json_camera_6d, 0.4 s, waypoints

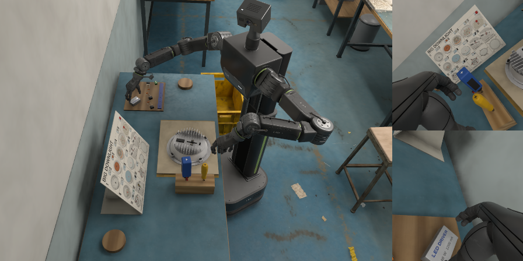R -373 -208 2014, -5 67 74, -65 54 -53, 77, tips 12 -5 105, 20 84 105, 5 84 105, -9 34 56, -18 33 50. L 114 88 1450, -4 68 74, 99 -5 10, 53, tips 13 -7 104, 20 -72 105, 5 -72 105, -9 -34 55, -18 -32 50. Base. Camera 1410, 5 -68 -74
{"right": {"position": [-0.373, -0.208, 2.014], "rotation": [0.757, 0.508, -0.412, -0.652, 0.539, -0.534], "gripper": 0.077, "thumb": [0.012, -0.005, 0.105], "index": [0.020, 0.084, 0.105], "middle": [0.005, 0.084, 0.105], "ring": [-0.009, 0.034, 0.056], "little": [-0.018, 0.033, 0.050]}, "left": {"position": [0.114, 0.088, 1.450], "rotation": [-0.105, -0.736, 0.669, 0.993, -0.048, 0.104], "gripper": 0.053, "thumb": [0.013, -0.007, 0.104], "index": [0.020, -0.072, 0.105], "middle": [0.005, -0.072, 0.105], "ring": [-0.009, -0.034, 0.055], "little": [-0.018, -0.032, 0.050]}, "base": [0.000, 0.000, 0.000]}

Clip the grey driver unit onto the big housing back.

{"right": {"position": [-0.377, -0.186, 2.039], "rotation": [0.757, 0.507, -0.412, -0.651, 0.534, -0.539], "gripper": 0.077, "thumb": [0.012, -0.005, 0.105], "index": [0.020, 0.084, 0.105], "middle": [0.005, 0.084, 0.105], "ring": [-0.009, 0.034, 0.055], "little": [-0.017, 0.033, 0.050]}, "left": {"position": [0.114, 0.088, 1.450], "rotation": [-0.105, -0.736, 0.669, 0.993, -0.047, 0.104], "gripper": 0.053, "thumb": [0.013, -0.006, 0.104], "index": [0.020, -0.072, 0.105], "middle": [0.005, -0.072, 0.105], "ring": [-0.009, -0.034, 0.054], "little": [-0.018, -0.033, 0.049]}, "base": [0.000, 0.000, 0.000]}
